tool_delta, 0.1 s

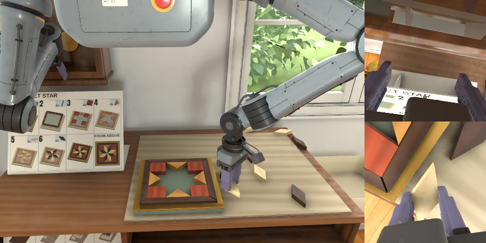R 149 523 675, 1 100 0, 67 0 75, 37. L -495 272 990, -2 83 56, 100 0 5, 94. Base. Camera 595, 0 42 91, 100 0 0

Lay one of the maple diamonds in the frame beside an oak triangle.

R540473496500500500492 L500499500 B500500500
